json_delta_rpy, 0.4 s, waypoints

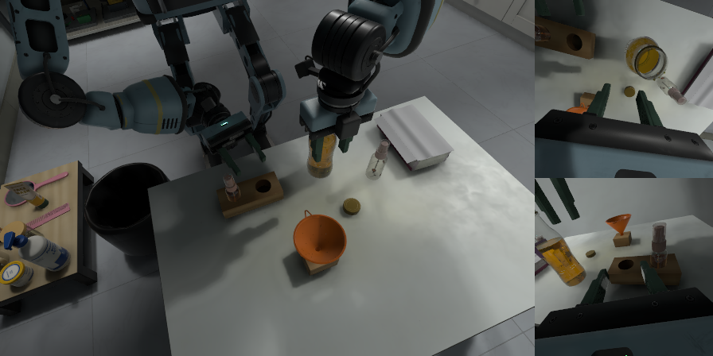R 464 -33 59, 95 23 -21, 24 -97 0, 56. L 565 108 146, -1 0 -100, -1 100 0, 46. Base. Camera 862 -95 565, -56 14 -82, 35 93 -8

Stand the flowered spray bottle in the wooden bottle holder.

{"right": {"position": {"x": 0.3, "y": 0.2, "z": 0.2}}, "left": {"position": {"x": -3.4, "y": 97.3, "z": -0.7}, "rotation": {"roll": 0.3, "pitch": 0.7, "yaw": -0.5}}, "base": {"forward": -0.2, "left": 0.2, "turn_left": 0.0}}
